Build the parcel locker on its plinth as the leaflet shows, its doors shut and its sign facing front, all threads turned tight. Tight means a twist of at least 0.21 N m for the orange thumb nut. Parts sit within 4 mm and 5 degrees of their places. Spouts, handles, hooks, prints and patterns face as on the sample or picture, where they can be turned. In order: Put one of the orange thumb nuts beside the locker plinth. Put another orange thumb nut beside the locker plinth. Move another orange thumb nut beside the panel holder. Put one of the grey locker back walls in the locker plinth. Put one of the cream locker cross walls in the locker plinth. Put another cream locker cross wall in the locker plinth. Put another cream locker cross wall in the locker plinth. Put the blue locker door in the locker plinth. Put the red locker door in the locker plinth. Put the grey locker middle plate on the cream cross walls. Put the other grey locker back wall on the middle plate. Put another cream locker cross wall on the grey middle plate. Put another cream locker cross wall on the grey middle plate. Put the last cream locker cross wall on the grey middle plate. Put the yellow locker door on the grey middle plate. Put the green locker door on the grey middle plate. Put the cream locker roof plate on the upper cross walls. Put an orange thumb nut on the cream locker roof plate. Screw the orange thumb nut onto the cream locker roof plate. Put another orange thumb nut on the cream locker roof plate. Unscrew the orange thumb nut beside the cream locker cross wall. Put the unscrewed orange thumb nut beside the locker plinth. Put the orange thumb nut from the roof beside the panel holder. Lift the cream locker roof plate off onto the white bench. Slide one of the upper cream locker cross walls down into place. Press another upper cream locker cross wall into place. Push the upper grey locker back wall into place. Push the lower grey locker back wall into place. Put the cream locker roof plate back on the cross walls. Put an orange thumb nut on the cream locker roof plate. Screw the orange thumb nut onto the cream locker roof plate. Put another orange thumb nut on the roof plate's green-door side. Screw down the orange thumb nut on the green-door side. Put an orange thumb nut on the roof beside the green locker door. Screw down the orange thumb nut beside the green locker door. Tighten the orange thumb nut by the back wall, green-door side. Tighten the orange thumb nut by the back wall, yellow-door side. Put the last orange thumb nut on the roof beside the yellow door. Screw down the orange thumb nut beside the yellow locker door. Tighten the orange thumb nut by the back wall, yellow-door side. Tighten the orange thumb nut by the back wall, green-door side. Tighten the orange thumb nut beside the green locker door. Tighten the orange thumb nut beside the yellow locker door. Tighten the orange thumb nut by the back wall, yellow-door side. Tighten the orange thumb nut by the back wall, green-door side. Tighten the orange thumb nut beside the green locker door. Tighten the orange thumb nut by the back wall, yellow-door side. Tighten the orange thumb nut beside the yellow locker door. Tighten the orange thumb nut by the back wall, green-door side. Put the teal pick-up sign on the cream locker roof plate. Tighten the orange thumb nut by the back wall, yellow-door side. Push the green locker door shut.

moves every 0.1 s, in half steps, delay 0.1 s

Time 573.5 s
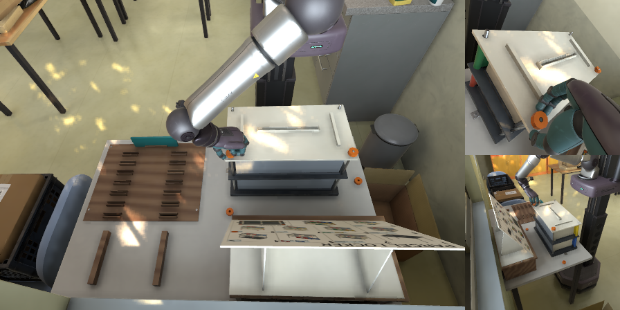C556 R491668366500600499578500563032t515524624i523570625m506570625r490540566l478539559e538564370

R500498502502368500500
R500498502502404500500
R500498502
hold
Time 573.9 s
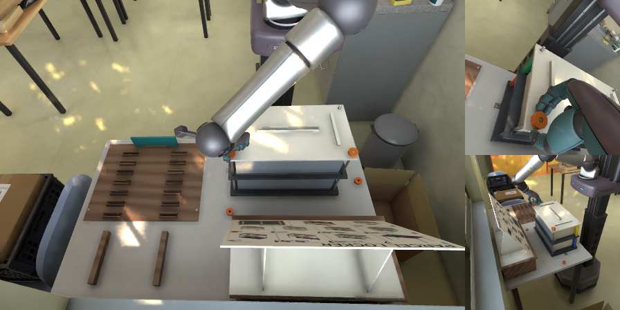C556 R491668366500600500527500596032t515524624i523570625m506570625r490540566l478539559e550565371

hold
hold
R500500502500500500500
Rt500504500i500495500m500495500
R500500502500502500500
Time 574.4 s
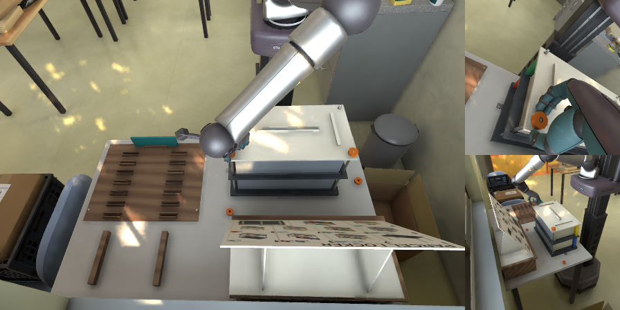C556 R491668366500600500526500597032t515524624i523570625m506570625r490540566l478539559e551565371

R500500502500506500500t500504500i500495500m500495500
R498500504500512500500t500503500i500495500m500495500
R498498504498538500500t500499500i500499500m500495500
R498500502498578500500t500501500i500499500m500499500
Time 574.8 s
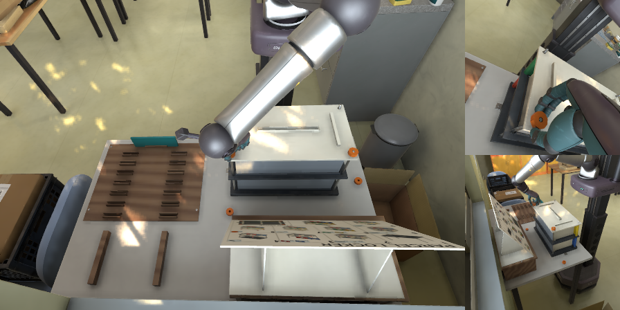C556 R491668366500600501530499595023t515527624i524565626m506564626r490540566l478539559e549565370

R498500502498614500500t501508498i500497499m500497498r500500499
R498500502500632500500t502516496i499493498m500494497r500500497l501500497
R498498502500640500500t502519495i499491497m499491496
R500498502500642498500m499490496r500500497
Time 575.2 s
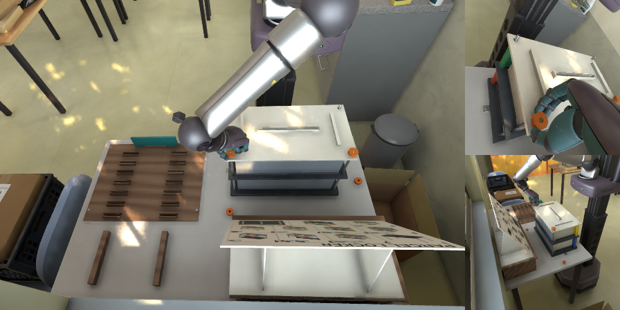C556 R491668366499600500580500559021t514529624i524564625m507565626r490540564l479539558e536564370

R500498502498642498500i499491497m499489496r500500497l501501498
R500498500498642500500t503517495l501501498
R500498500498640500500t502512497i499494498m500492497r500500497l500501498
R500498500500640500500r500500497l500500498e494458516
